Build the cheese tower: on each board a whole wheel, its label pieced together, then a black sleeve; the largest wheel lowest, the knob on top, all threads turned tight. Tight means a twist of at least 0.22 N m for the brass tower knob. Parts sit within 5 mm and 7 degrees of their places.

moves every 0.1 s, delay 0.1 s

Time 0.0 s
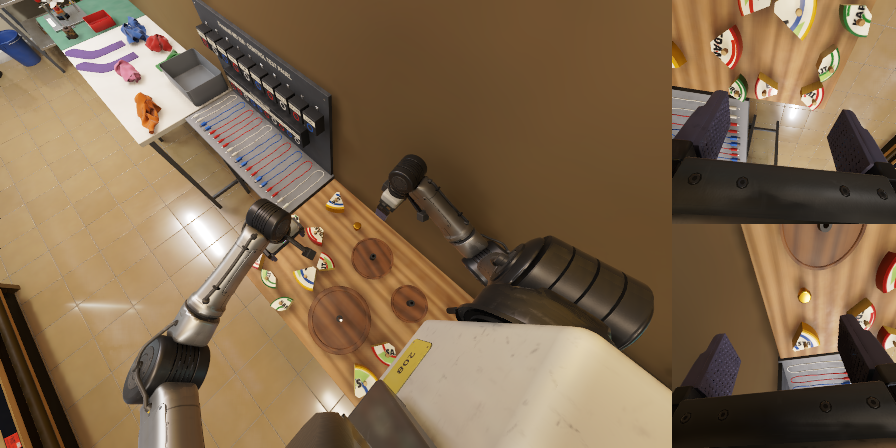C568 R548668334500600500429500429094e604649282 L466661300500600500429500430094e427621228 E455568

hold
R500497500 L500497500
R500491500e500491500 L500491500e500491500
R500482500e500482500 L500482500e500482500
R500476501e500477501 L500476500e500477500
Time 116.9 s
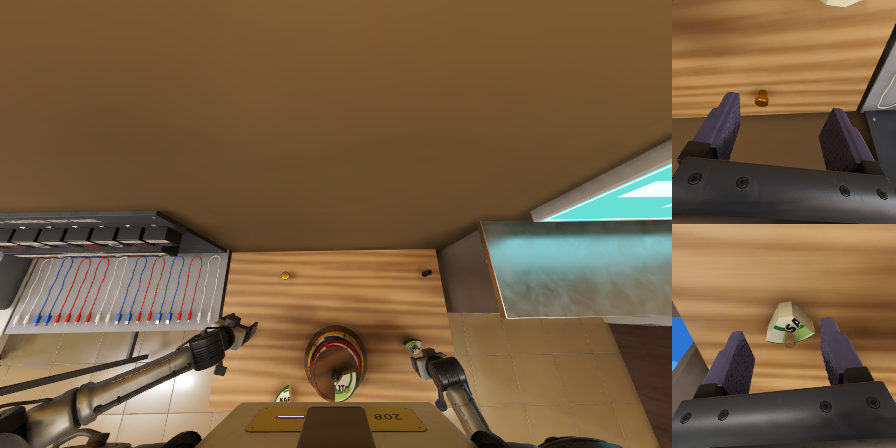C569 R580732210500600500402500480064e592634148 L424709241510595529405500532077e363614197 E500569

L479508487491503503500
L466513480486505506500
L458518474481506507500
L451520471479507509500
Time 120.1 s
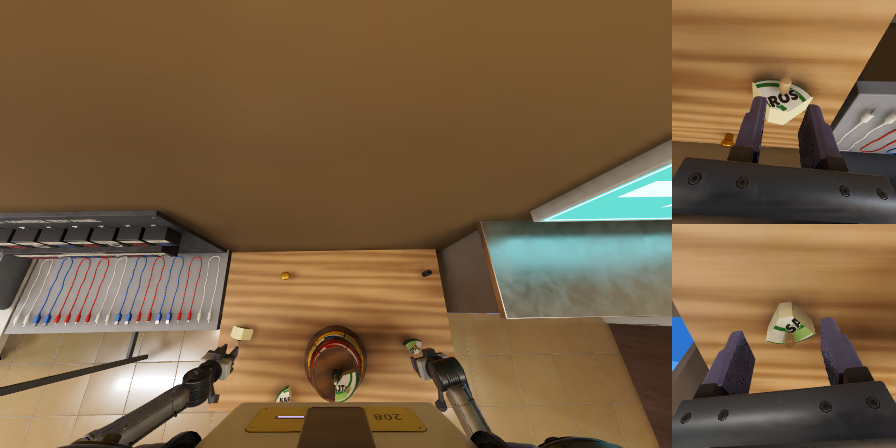C569 R580732210500600500402500480064e592634148 L405739217508593536402500520034e373623178 E500569

L501517504e511514502
L501517504e511514502
L501516503e511513502
L501516503e512513502
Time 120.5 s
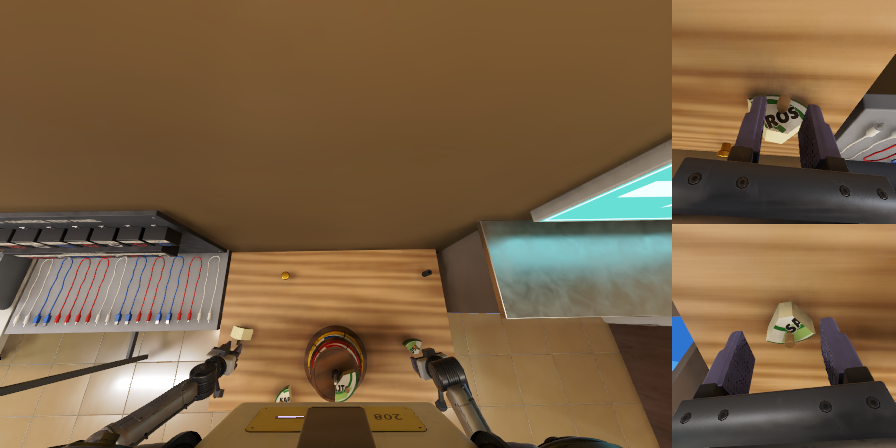C569 R580732210500600500402500480064e592633148 L406745219508593537402500520034e377627178 E500569

L500516503e512513502
L501511503e509509502
L500504501e503504501
Le500501500
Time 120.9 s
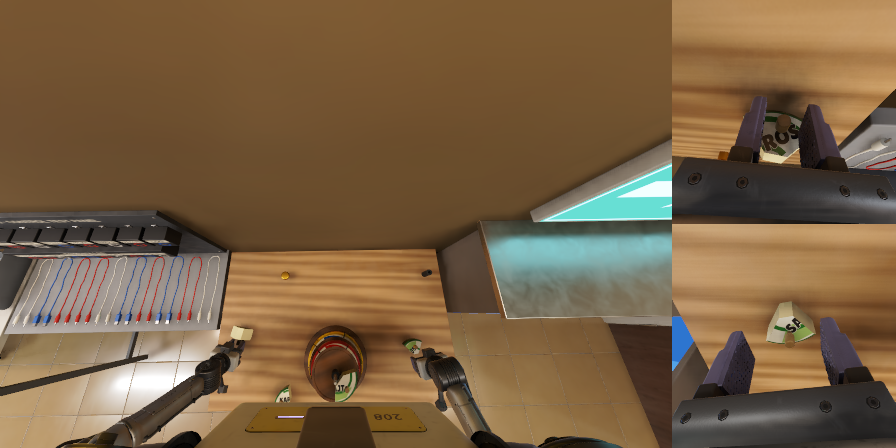C569 R580732210500600500402500480064e592634148 L406751220508593536402500520034e382633179 E500569

hold
L500500500500500500467
hold
L500500499
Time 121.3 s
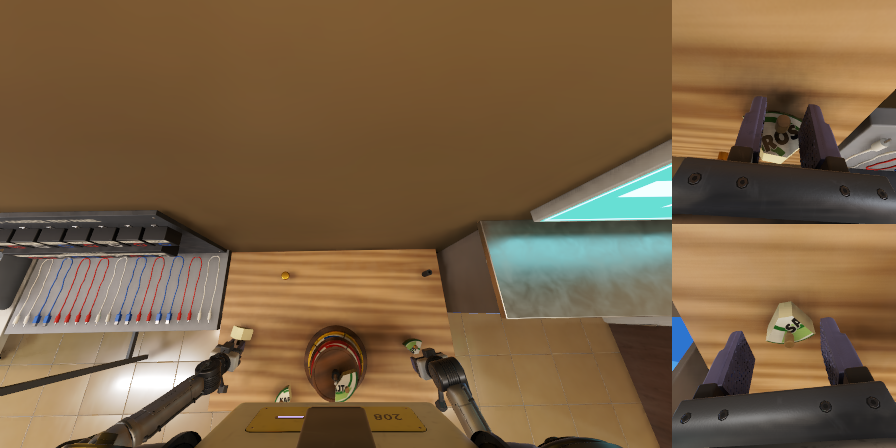C569 R580731210500600500402500480064e592634148 L406751220508593536402500520033e382632179 E500569

L500490499
L500475500
L499464500e473472504
L499458500e472468505
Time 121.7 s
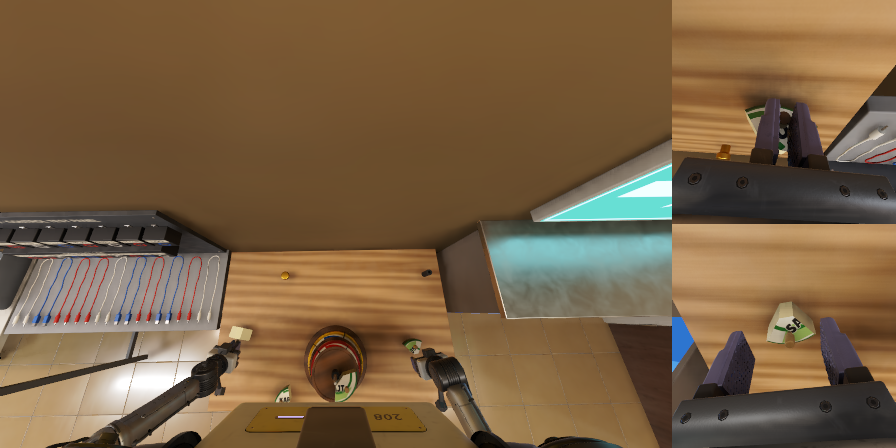C569 R580731210500600500402500480064e592634148 L406744220508593536402500520012e378629179 E500569

L500456500e473466505
L500455500e475466506
L500458502497500501500e475467517
L501461503491500502500
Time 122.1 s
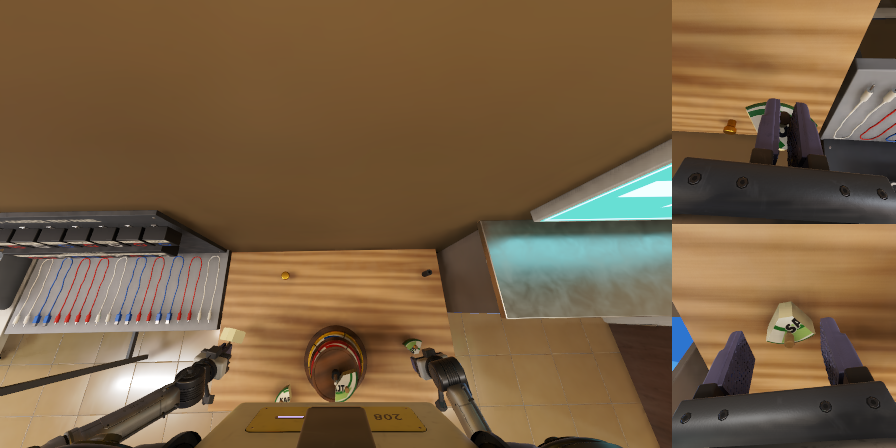C569 R580731209500600500402500480064e592633148 L406723220507594534402500520012e364611184 E500569

L501473505484500504500
L500489504478500505500
L501499504474499505500
L501501505471499505500
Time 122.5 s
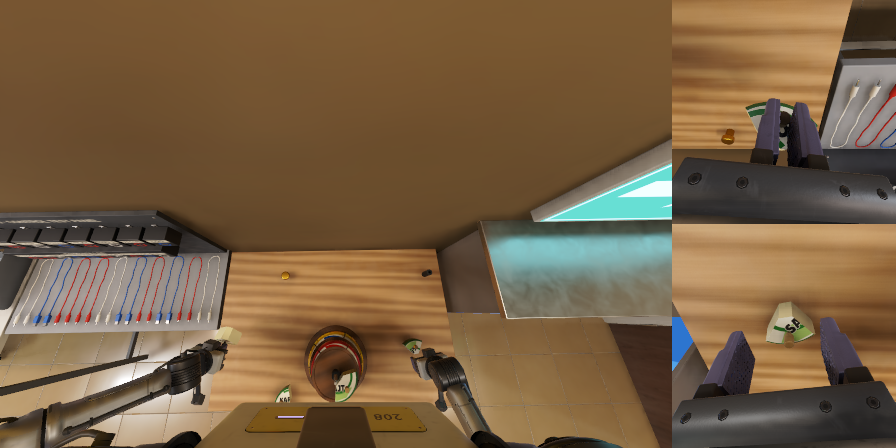C569 R580732210500600500402500480064e592634148 L406716221500600506402499519012e359606198 E500569

L501500505470500506500
L501500506469500506500
L502499506469500506500
L502498507469500506500
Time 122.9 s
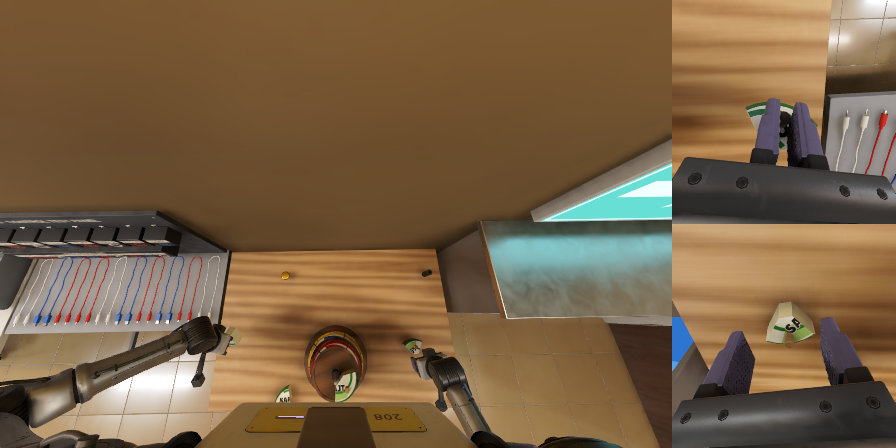C569 R580732210500600500402500480064e592634148 L406716223492592461402499520012e363615208 E500569

L502498507470500506500
L502497507470500506500
L502496507470500506500
L502496508469500506500
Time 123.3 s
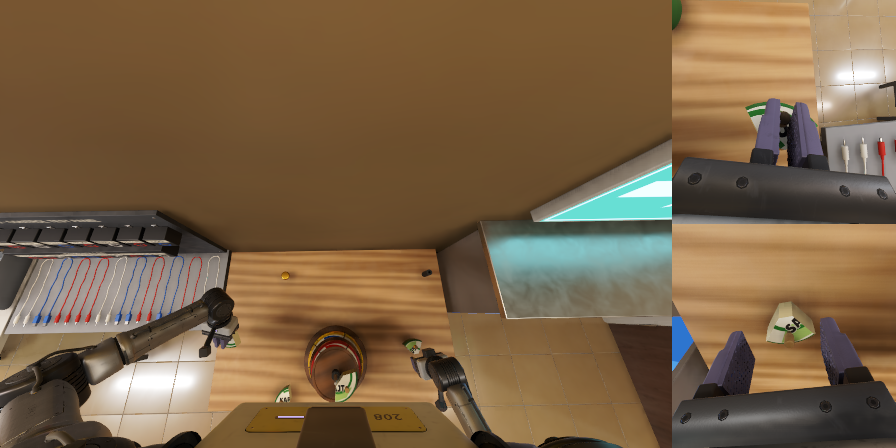C569 R580732210500600500402500480064e592634148 L407714226485565425402500520012e372627219 E500569

L502501508473500506500
L502512506481500504500
L501523503489500503500
L500530501
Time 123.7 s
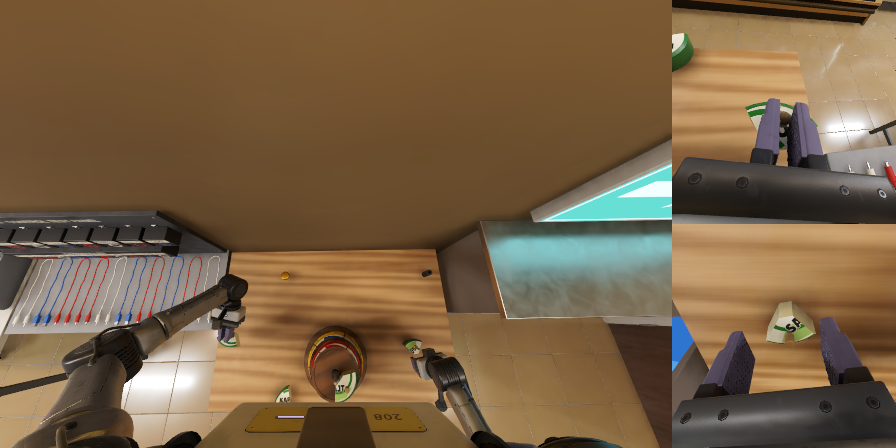C569 R580732210500600500402500480064e592634148 L408719229482538409402500519012e386639227 E500569

L500533500
L499534500500500500500
L500533500
L500528500
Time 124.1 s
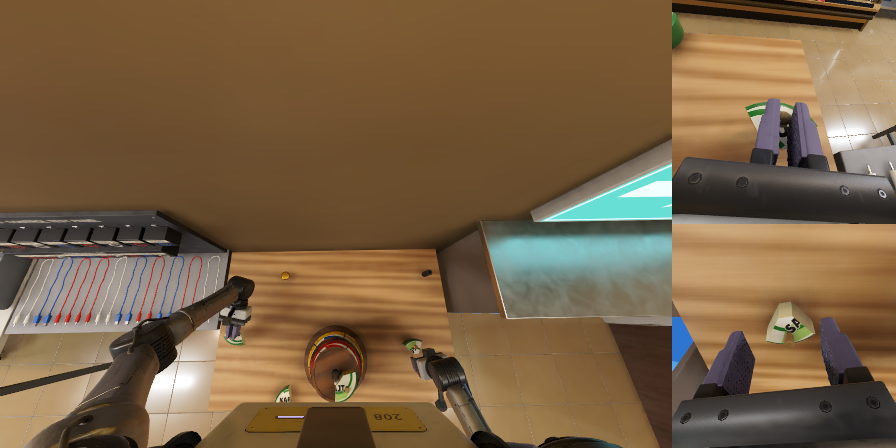C569 R580732210500600500402500480064e592634148 L408733229482537409402500519012e399646231 E500569

L499522500501501500500
L499514501
L500508501501500500521
hold
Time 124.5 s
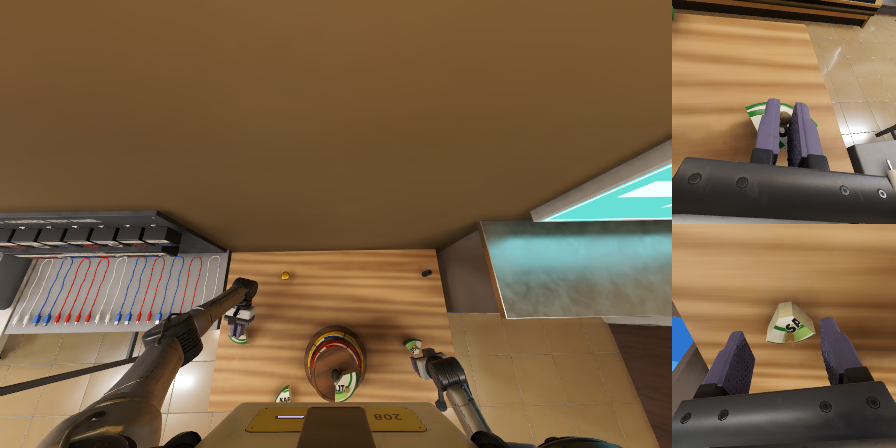C569 R580732209500600500402500480064e592634148 L407739229482537409402500519012e408650234 E500569

hold
hold
hold
hold
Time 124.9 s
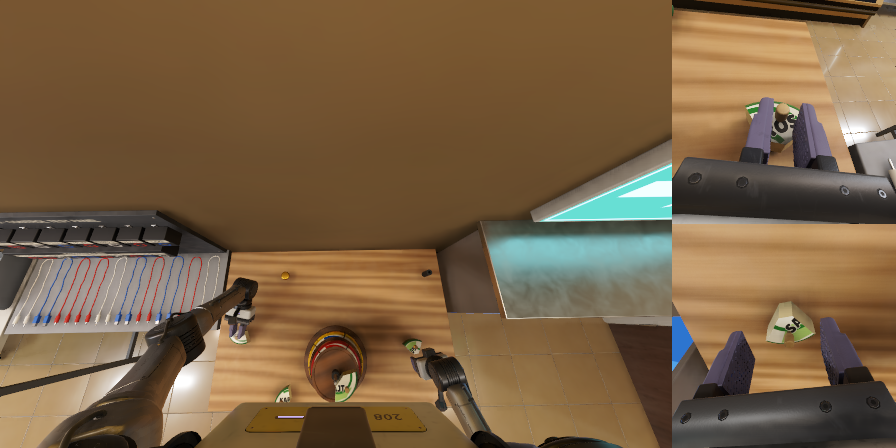C569 R580732210500600500402500480064e592634148 L408740229482537409402500519027e408650234 E500569

hold
hold
L501498502
L502492509
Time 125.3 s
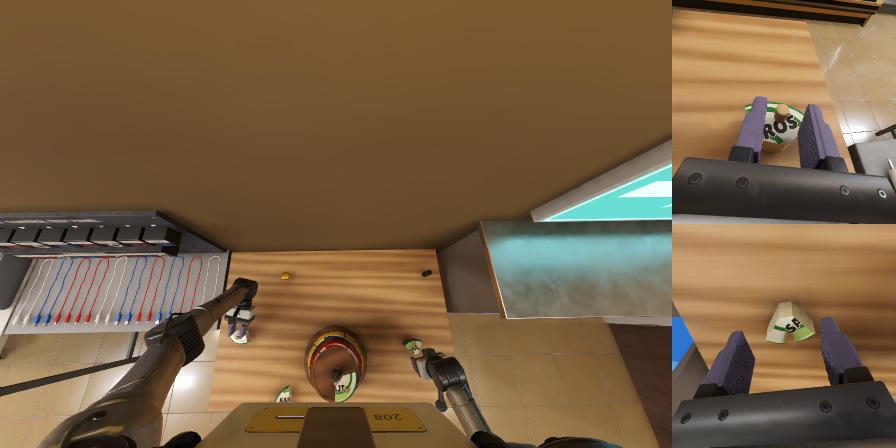C569 R580732210500600500402500480064e592634148 L408740229482538409402500519033e408650234 E500569

L503486516
L503482519
L503482519
L504484518
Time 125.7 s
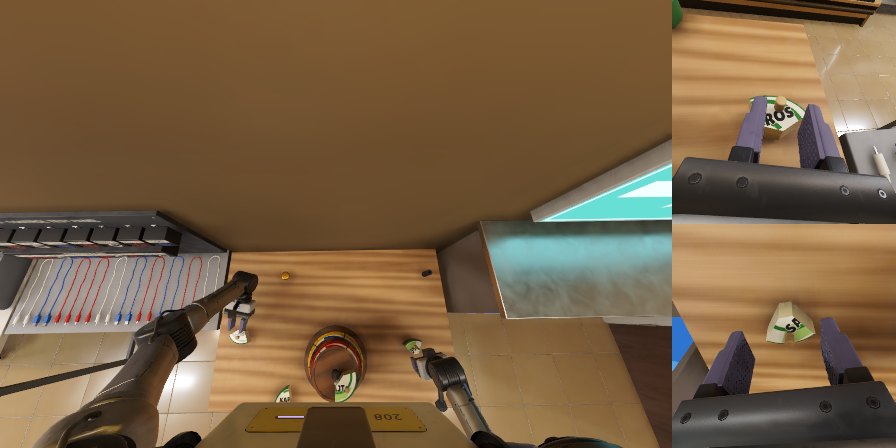C569 R580732210500600500402500480064e592634148 L409733236482538409402500520033e403647236 E500569

L504487514
L502493507
hold
hold
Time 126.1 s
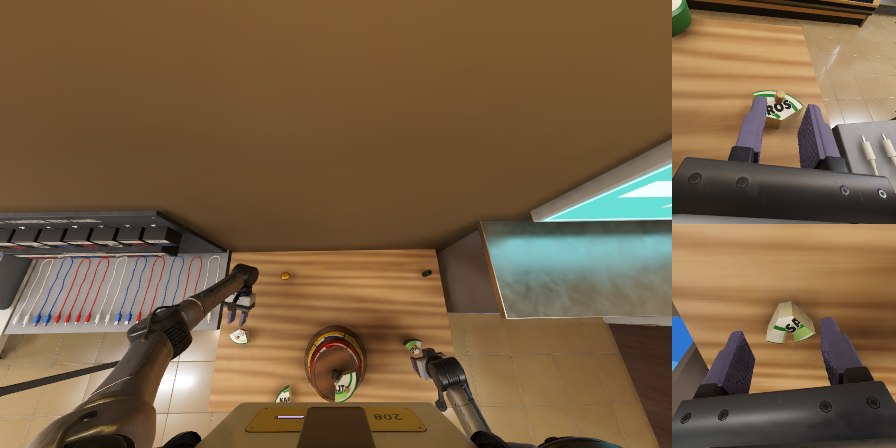C569 R580732210500600500402500480064e592634148 L410729240482538409402500519033e402646237 E500569

L499500498503509499531
L497500496506518498500e487494497
L495500493508526497500
L495500494510532495500
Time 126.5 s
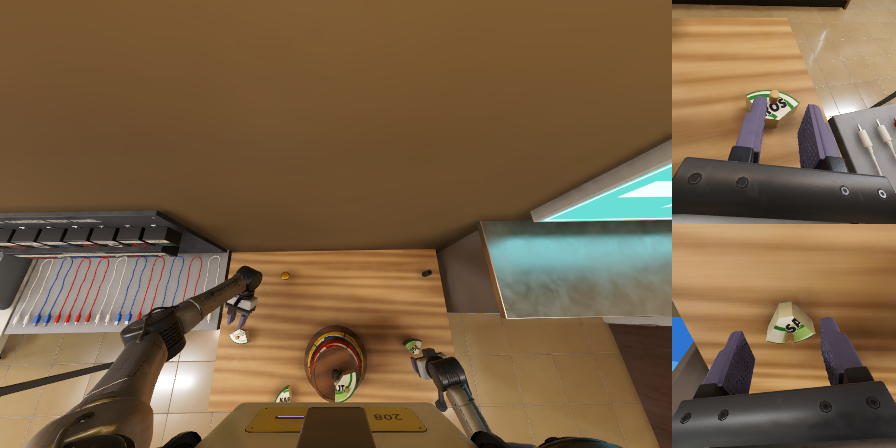C569 R580732210500600500402500480064e592634148 L409729239463545419409500542038e397644236 E500569

L496501493510534493500
L496501494509534492500
L496500495508534491500
L498500495507534490500
